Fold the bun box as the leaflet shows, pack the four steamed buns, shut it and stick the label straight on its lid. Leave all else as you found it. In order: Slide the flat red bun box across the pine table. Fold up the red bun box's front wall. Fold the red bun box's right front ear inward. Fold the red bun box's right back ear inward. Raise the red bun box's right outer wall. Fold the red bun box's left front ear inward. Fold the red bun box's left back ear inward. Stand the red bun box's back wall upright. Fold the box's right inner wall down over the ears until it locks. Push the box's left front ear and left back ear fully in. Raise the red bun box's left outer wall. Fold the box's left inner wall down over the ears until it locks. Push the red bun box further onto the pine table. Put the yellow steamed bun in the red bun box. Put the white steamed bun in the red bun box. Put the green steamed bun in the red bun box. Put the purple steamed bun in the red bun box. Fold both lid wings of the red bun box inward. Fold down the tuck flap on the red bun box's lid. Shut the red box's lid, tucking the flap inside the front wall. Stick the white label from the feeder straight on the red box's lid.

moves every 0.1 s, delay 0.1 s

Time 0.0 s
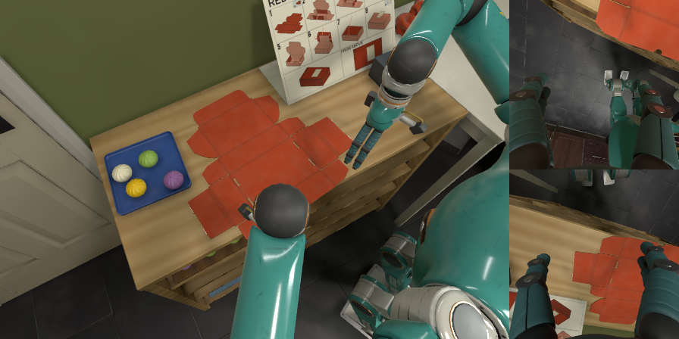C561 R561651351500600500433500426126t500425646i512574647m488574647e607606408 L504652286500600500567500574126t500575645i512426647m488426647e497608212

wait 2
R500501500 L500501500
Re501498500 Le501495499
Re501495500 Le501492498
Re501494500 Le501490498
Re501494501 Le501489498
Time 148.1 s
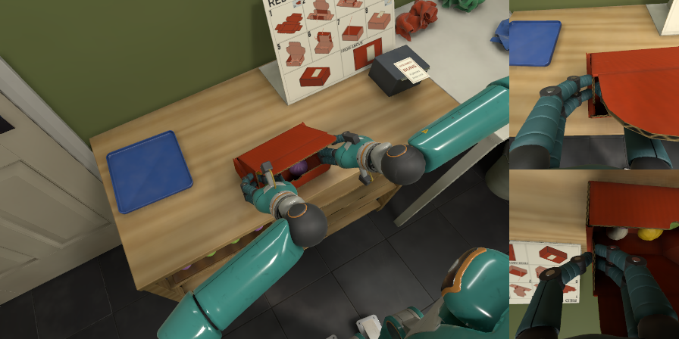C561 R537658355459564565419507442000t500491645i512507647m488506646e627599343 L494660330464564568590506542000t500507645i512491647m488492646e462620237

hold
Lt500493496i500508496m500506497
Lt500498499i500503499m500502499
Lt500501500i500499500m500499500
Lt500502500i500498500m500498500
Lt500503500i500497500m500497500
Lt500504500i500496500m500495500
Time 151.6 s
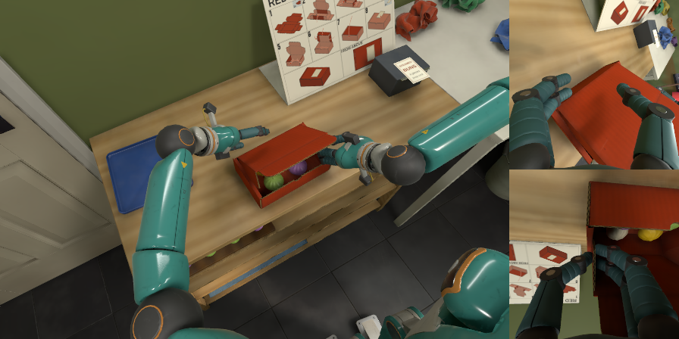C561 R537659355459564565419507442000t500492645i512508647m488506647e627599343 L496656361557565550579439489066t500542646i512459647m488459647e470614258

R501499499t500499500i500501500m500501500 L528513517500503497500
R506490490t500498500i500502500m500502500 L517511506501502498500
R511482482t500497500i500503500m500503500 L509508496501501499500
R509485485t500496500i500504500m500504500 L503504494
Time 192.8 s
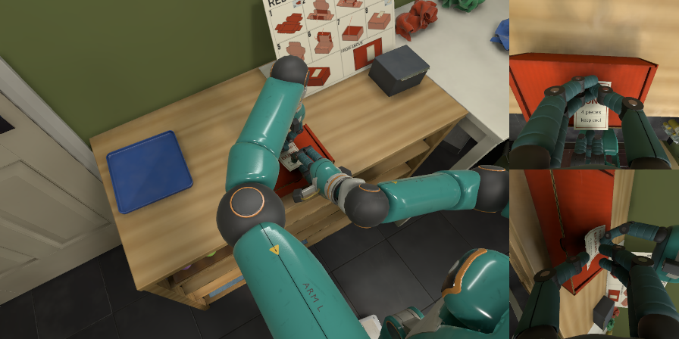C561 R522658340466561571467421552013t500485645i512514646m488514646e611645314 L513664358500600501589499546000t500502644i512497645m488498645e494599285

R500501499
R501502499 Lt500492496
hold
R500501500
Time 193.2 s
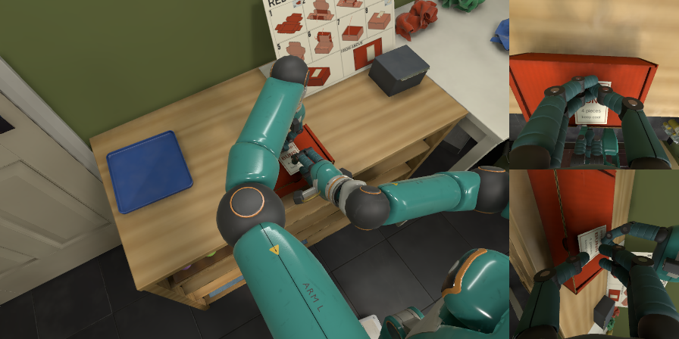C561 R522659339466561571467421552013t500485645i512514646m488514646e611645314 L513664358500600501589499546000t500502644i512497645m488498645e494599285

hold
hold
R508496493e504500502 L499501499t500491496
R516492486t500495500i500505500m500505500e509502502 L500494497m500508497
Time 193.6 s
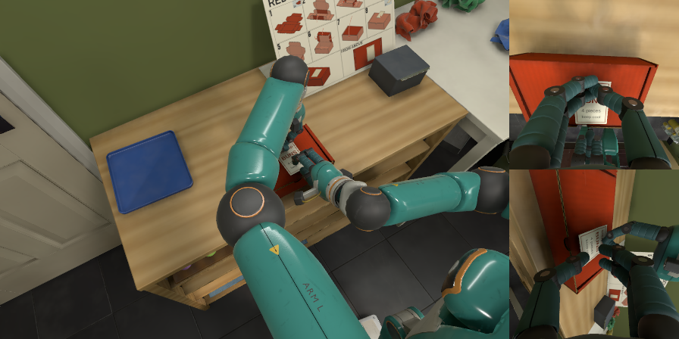C561 R523658338466561571467421552013t500485645i512514646m488514646e611645314 L513664358500600500589500546000t500502644i512497645m488498646e494598285

R520491490t500487500i500513500m500513500 L504491489t500492496i500506497m500507497
R521491498t500483500i500518500m500518500 L508491481t500494497i500505498m500505498
R524493503m500514500 L510499476t500495497
R528493507i500508500 L510505478t500494497i500505498
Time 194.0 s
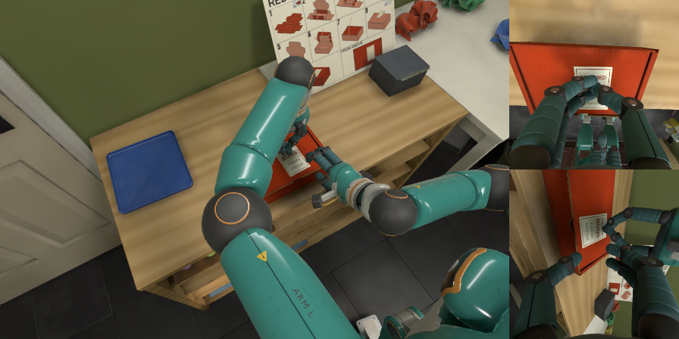C561 R531654336466561571467421552040t500471646i512528647m488528647e616646316 L515661353500600501589500546000t500502644i512497646m488497646e490597283

R532493510t500497500 L506512486t500494497
R536493513t500496500i500504500m500504500e532500511 L502515495
R540493516t500491500i500509500m500508500e538498511 L501511500
R543493519i500508500m500508500e542498509 L500505500t500497499i500502500m500503499
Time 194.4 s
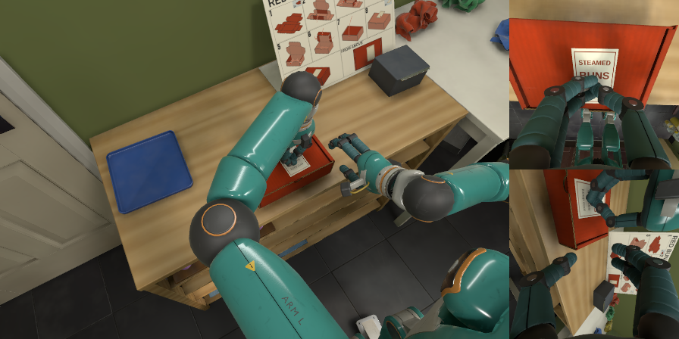C561 R546651341466561571467421552052t500465645i512534646m488534647e627647320 L517665348500600500589500546000t500502644i512497645m488497646e485599279

R545494521e546497506 L501499500t500495498i500504499m500505498
R542495521e544496504 L501493499t500493497i500505498m500506497
R526496513 L504493493t500495497i500504498m500505498
R509499504 L506498487t500496498m500504498
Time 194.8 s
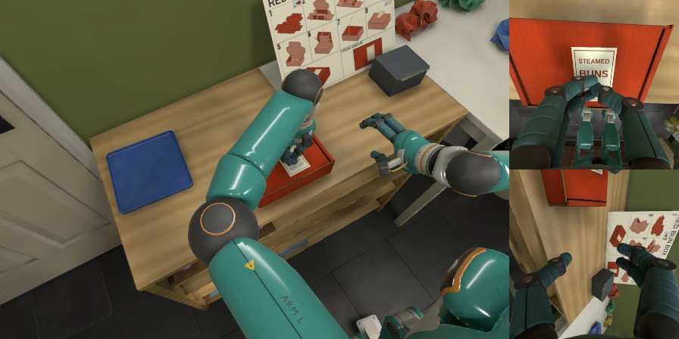C561 R564648350466561571467421552066t500458645i512541646m488541646e647646323 L518663348500600500589500546000t500503644i512497646m488497646e485598279

L504507490
L501512497t500494497i500505498m500505498
L500511500
L500505500t500493497i500505498m500506497
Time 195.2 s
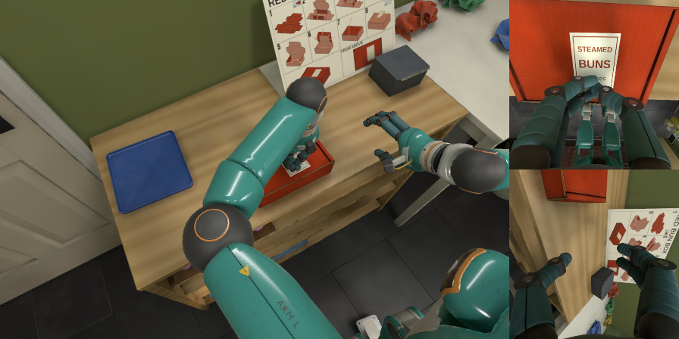C561 R564647350466561571467421552066t500458645i512541646m488541646e649645323 L519665344500600500589500546000t500503644i512497645m488497646e483599278

hold
hold
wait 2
L500495500
L499485500t500494497m500505498
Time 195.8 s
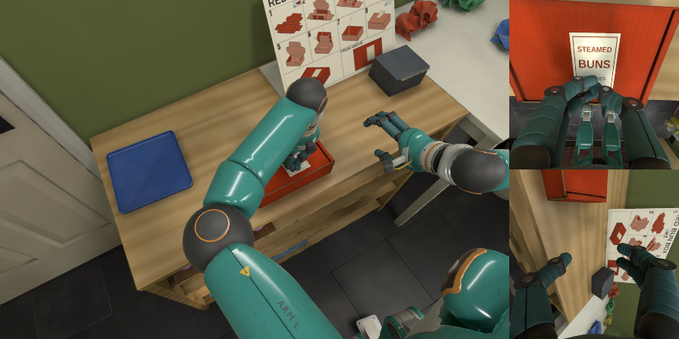C561 R564648350466561571467421552066t500458645i512541646m488541646e649645323 L520665344500600500589500546000t500502644i512497646m488497646e483599278

R500499500 L494476499t500505500i500495500m500495500
L487475494t500524502i500482501m500482501
L476476490t500536502i500469502m500469502
L466478486t500529501i500474501m500473501
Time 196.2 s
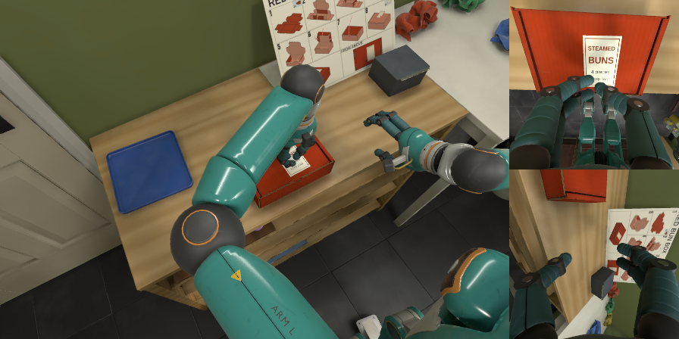C561 R564647350466561571467421552066t500458645i512541646m488541646e649645323 L516655343500600500589500546011t500516646i512487646m488488646e481595276

L460481484t500519499i500477500m500477500
L457482483t500509499i500487499m500487499
L457484482
L460486484
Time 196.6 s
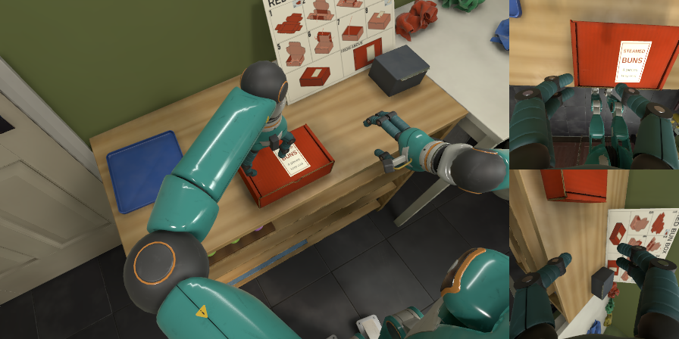C561 R564648350466561571467421552066t500458645i512541646m488541646e649645323 L498646335500600500589499546063t500541646i512461647m488461647e471589266

L475492490
L491497497
hold
L501500501500500501500
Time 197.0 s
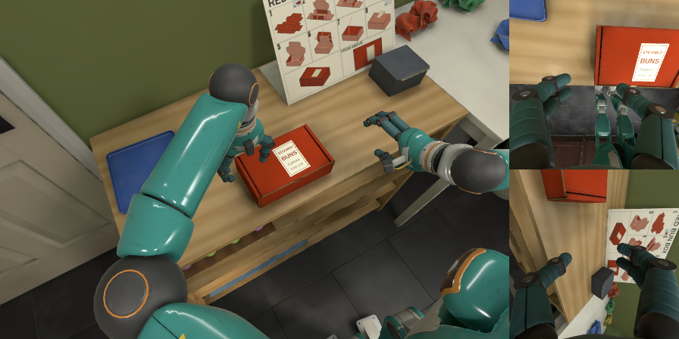C561 R564648350466561571467421552066t500458645i512541646m488541646e649645323 L489643331501600500589499546066t500542646i512459647m488459647e466587259

L500501500
hold
hold
hold
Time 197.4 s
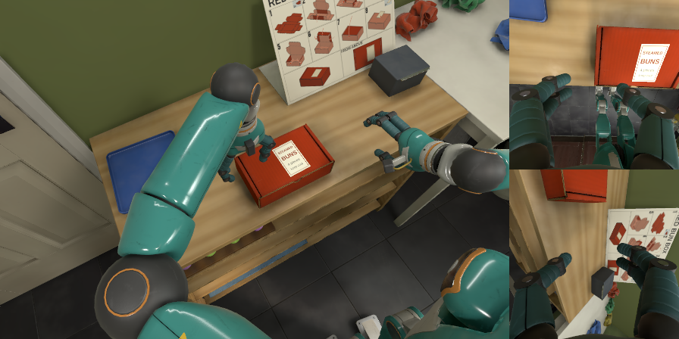C561 R564648350466561571467421552066t500458645i512541646m488541646e649645323 L489643331500600500589500546066t500542646i512459647m488459647e466587259

hold
hold
hold
hold
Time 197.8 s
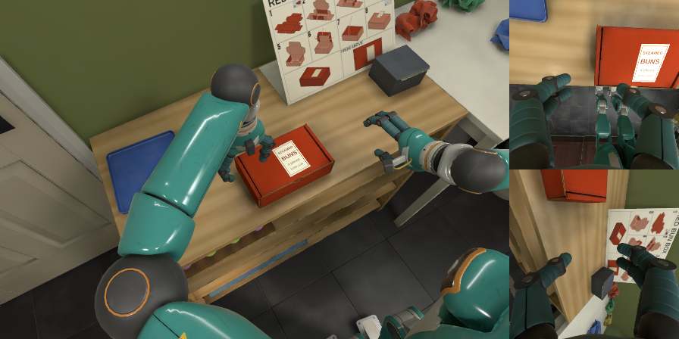C561 R564648350466561571467421552066t500458645i512541646m488541646e649645323 L489643331500600500589500546066t500542646i512459647m488459647e466587259

hold
hold
hold
hold
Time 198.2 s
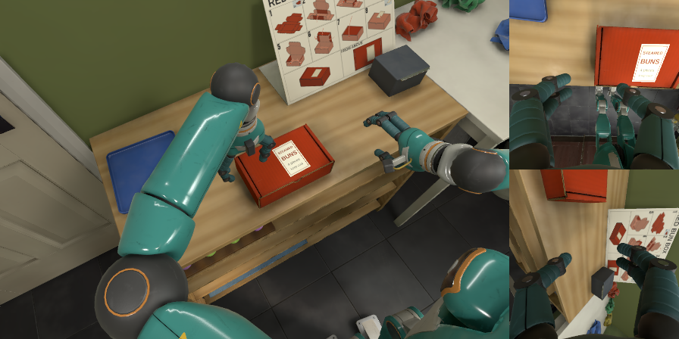C561 R564648350466561571467421552066t500458645i512541646m488541646e649645323 L489643331500600500589500546066t500542646i512459647m488459647e466587259

done
